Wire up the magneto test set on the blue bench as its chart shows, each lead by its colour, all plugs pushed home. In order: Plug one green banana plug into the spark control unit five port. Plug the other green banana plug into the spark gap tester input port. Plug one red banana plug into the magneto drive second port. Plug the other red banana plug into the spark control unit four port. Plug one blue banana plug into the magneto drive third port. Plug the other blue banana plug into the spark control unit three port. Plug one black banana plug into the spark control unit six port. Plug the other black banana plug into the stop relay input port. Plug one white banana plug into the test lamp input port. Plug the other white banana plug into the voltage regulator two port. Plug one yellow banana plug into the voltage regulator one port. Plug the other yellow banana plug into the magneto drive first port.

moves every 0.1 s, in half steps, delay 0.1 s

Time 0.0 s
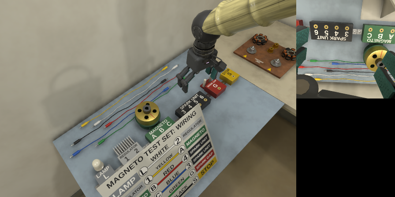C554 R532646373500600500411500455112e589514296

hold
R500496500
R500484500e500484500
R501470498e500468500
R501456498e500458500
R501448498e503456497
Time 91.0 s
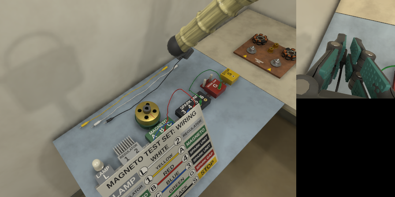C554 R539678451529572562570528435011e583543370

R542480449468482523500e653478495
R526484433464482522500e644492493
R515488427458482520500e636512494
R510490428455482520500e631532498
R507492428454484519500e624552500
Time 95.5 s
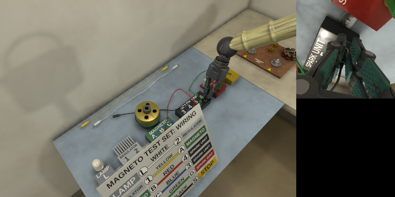C554 R558699399477592468582501443011e657575372

hold
hold
R498496499499500502511
hold
hold
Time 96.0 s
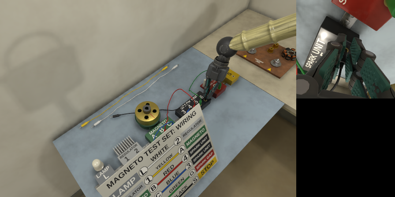C554 R558699399477592468582501443016e657574372

hold
R502492501
R505482504
R508462512
R513442519
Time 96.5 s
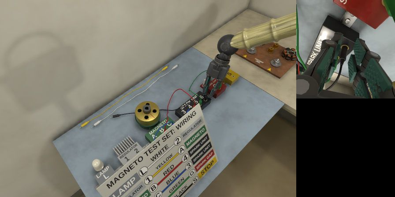C554 R558696399477592468582501443022e658574371

R504424527500508497522e527480483
R490416531499520492500e506468489
R466422532496538486500e469450500
R439438531492556481500e430432510
R420456525489568476500e402428516
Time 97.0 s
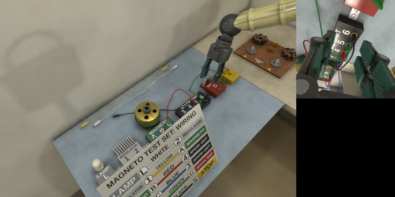C554 R555676408476593471568495427044e660566368

R410470519487574474500e387432516
R404480510485576477500
R404486504485576480500
R403490499485576480500
R404496492482576481500
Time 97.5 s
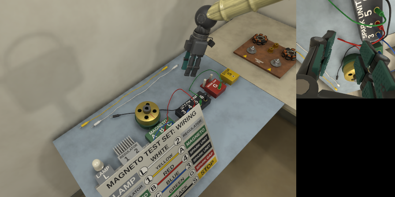C554 R530670412478594475503475403044e631549372

R404500482482574481500
R405502472482572481500e387474491
R405502464481570479500e389480487
R407504463476570478500e389488485
R408506464475568477500e390496483
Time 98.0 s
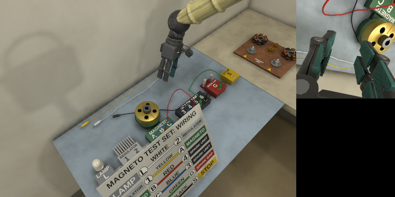C554 R504670405479594473437465430044e598540370

R408508464472566477500
R408506464466564478500
R407506463462564480500
R407506463457564483500
R407504463452562487500
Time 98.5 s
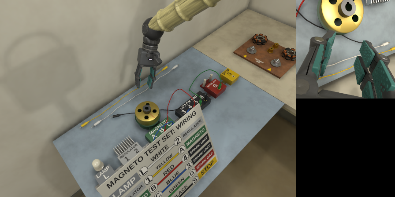C554 R479672396477588458405471491044e571543367

R407504463446564490500
R405506464443566497500
R410518465441566506500
R420534466440566513500
R439556471448562517500
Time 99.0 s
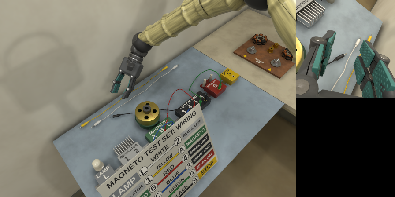C554 R453676386449562440419489557044e562560371

R462574477461550517500
R484576482475534515500
R497568487487520510500
R505552494495510506500
R504534495
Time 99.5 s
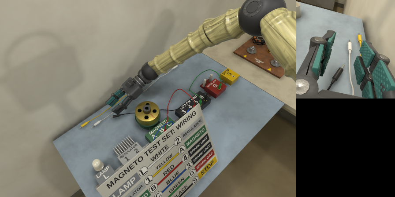C554 R446694381424539447443501582044e570586379

R503518497
hold
R503502500
hold
hold
